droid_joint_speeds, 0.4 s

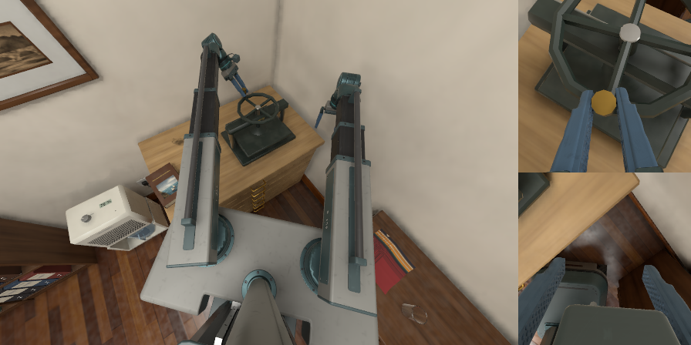R joints 1 103 108 0 -90 -1, 663 -177 928, 0 0 -100, 0 -100 0, 80. L joints 16 172 192 32 -105 68, 760 251 971, -10 -57 -82, -98 18 0, 21. Torso joints 678. Camera 23 14 1608, 43 9 -90, 21 -98 0

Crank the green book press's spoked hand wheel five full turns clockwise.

[0.00, 0.000, 0.000, 0.00, 0.00, 0.00, 0.00, -0.28, 0.024, 0.023, 0.05, 0.15, 0.24, 0.79, 0.000]
